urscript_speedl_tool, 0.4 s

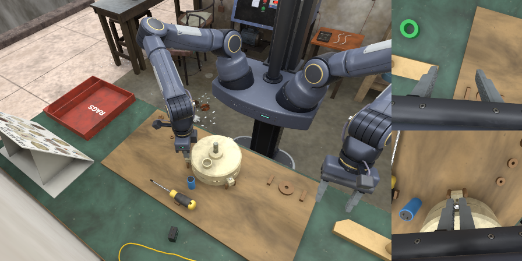R -82 728 538, 0 100 0, 8 0 100, 8. L 320 628 288, -14 95 -29, -91 0 41, 62. Base. Camera 1673, -5 75 66, 100 7 0

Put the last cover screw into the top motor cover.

speedl(in_tool([-0.002, 0.002, 0.009, 0.00, 0.00, -0.02]), a=5) # right
rq_move(254) # right
speedl(in_tool([0.000, 0.000, 0.000, 0.00, 0.00, 0.00]), a=5) # left
rq_move(112) # left
set_base([0.000, 0.000, 0.000])
